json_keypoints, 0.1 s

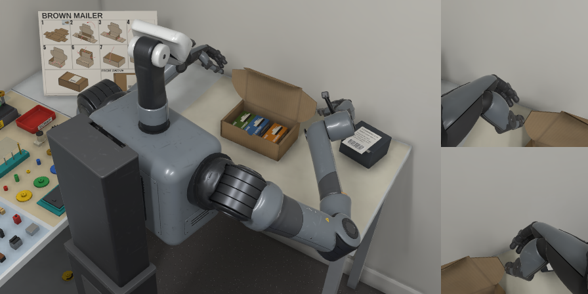R 697 -54 979, 24 78 -58, 96 -29 0, 29, tips 17 24 123, 26 70 125, 6 70 124, -13 40 67. L 635 342 978, 48 -66 -58, -81 -58 -1, 28, tips 17 -24 124, 26 -69 124, 6 -69 125, -13 -40 67. Base. Camera -531 -719 2035, 55 50 -67, 69 -73 2
{"right": {"points": [668.5, -147.6, 1048.5, 673.5, -46.7, 979.4, 720.1, -60.8, 979.4], "thumb": [17.2, 24.4, 123.4], "index": [25.6, 69.5, 124.5], "middle": [5.6, 69.6, 124.0], "ring": [-13.1, 40.1, 66.7]}, "left": {"points": [578.1, 421.8, 1047.6, 615.6, 328.3, 978.1, 655.0, 356.4, 978.4], "thumb": [17.1, -24.2, 123.6], "index": [25.5, -69.2, 124.5], "middle": [5.6, -69.2, 124.7], "ring": [-13.1, -40.5, 66.6]}, "base": [0.0, 0.0, 0.000]}

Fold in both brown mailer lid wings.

{"right": {"points": [674.8, -132.8, 1046.9, 678.8, -31.7, 977.8, 725.6, -45.4, 977.7], "thumb": [17.3, 24.3, 123.4], "index": [25.5, 69.6, 124.5], "middle": [5.6, 68.6, 124.0], "ring": [-13.1, 39.9, 66.3]}, "left": {"points": [586.1, 408.6, 1046.0, 623.2, 314.9, 976.5, 662.8, 342.9, 976.8], "thumb": [16.4, -24.8, 123.5], "index": [25.5, -69.3, 124.5], "ring": [-13.2, -40.5, 66.7]}}
